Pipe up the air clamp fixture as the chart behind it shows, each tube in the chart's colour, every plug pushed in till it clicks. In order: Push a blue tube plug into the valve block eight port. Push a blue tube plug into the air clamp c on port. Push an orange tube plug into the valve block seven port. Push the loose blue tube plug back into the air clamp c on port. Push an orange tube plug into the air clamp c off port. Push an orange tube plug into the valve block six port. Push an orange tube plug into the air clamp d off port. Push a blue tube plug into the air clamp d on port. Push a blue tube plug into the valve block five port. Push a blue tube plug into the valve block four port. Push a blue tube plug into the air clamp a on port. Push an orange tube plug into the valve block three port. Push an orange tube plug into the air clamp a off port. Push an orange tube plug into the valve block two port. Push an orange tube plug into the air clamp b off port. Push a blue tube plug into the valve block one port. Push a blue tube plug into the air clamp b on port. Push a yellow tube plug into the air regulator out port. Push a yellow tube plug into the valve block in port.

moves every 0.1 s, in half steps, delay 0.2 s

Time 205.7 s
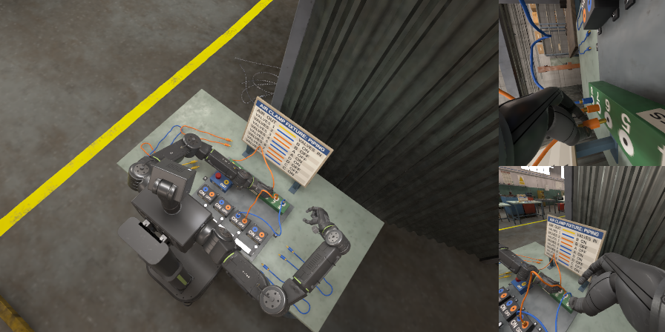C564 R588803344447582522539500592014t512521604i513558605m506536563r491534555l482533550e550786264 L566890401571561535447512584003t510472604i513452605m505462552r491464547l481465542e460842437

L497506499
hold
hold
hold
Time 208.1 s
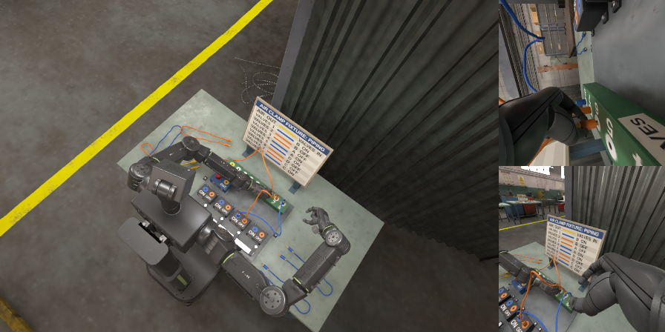C564 R588803344447582522539500592014t512521604i513558605m506536563r491534555l482533550e550787264 L565895401571561536447513584001t505470603i513450606m505462552r491464547l481465542e458847436

hold
hold
hold
hold
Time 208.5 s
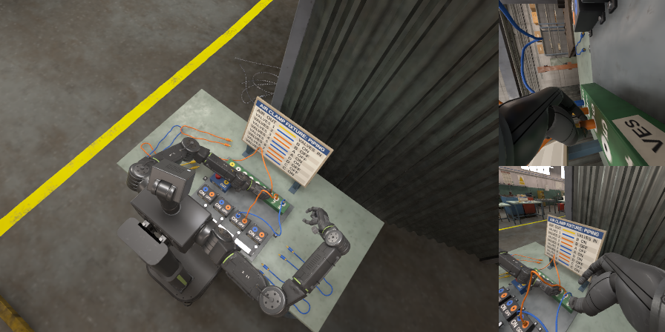C564 R588803344447582522539500592014t512521604i513558605m506536563r491534555l482533550e550787264 L565896401571561536447513584001t505469603i513450606m505462552r491464547l481465542e458848435

L497500503
L498490501
L498490501
hold
hold
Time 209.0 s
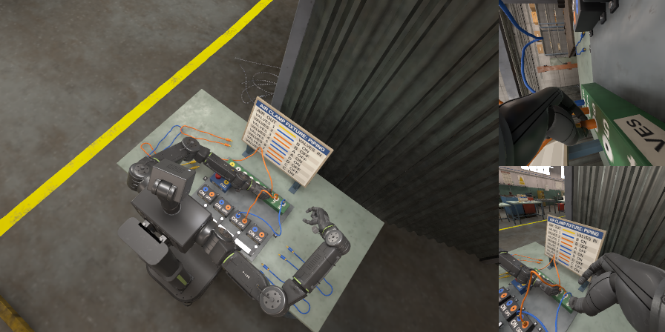C564 R588803344447582522539500592014t512521604i513558605m506536563r491534555l482533550e550787264 L565896401571561536447513584001t506470603i513450606m505462552r491464547l481465542e458848435

hold
Lt505479492i504522490
Lt501493498i501508498
L490492497t500501500i500499500
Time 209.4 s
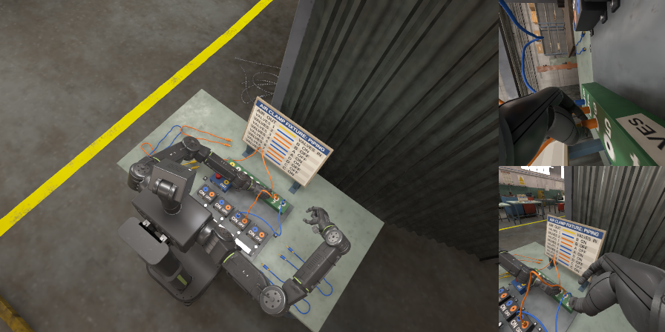C564 R588803344447582522539500592014t512521604i513558605m506536563r491534555l482533550e550786264 L565895401571561536447512584002t508470604i513450606m505462552r491464547l481465542e458847436

L483486494i500499500
L472478489t500501500i500498500
L459470488t500502500i500498500
L428452496t501506500i499494500m500500502r500500501l500500501
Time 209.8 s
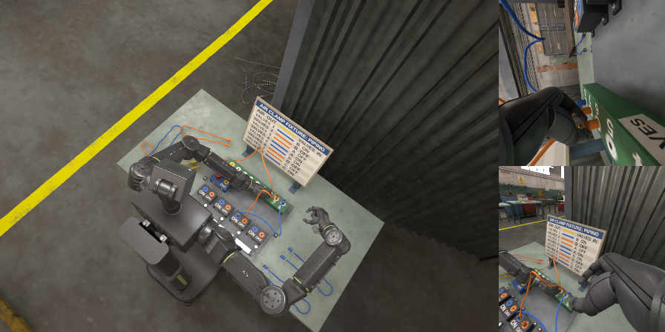C564 R588803344447582522539500592014t512521604i513558605m506536563r491534555l482533550e550786264 L564894400571561536447512584004t507472604i513448606m505462552r491464547l481465542e458847436

L395438506t503507500i499494499m500501505r500502505l501502504e422470560
L368436519500498500500t504505500m500503505r500501504l500501503e397466567
L353442531497496503500m500500504l501501505
L352454550494484511500t502501500m500499503r501502503
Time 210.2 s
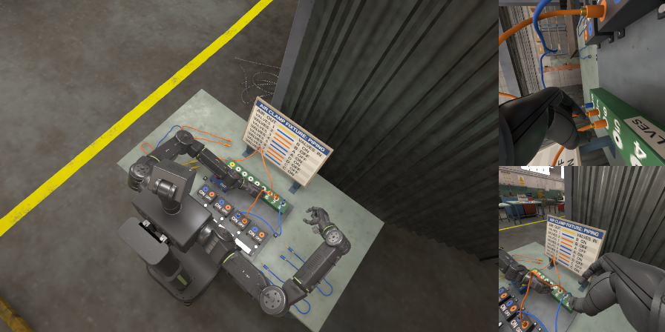C564 R588803344447582522539500592014t512521604i513558605m506536563r491534555l482533550e550786264 L552886400571561536447512584012t509478604i513443605m505463556r491465550l482466545e450845442

L359464569488472520500m500499503r501502503l501501503
L372470586481458529500i500501500m500500502l500501502
L380472595474450533500m500500502r500500501
L385470602471444535500r500499501l500500501e397432522
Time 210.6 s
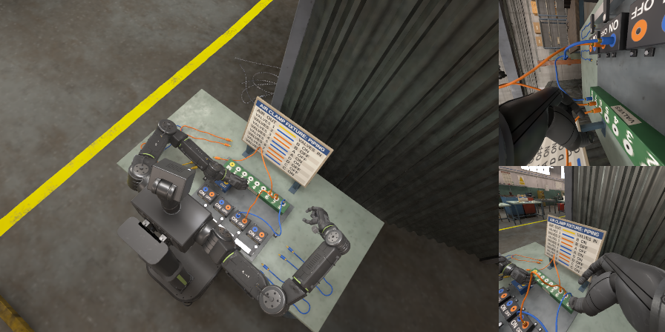C564 R588802344447582522539500592014t512521604i513558605m506536563r491534555l482533550e550787264 L528879409563567540438512578014t512479604i513441605m505463560r492467553l482467549e430839452

L385470607468442534500e394426515
L383468609465442531500m500500501
L384468611461440528500r500500501
L384468611458440525500
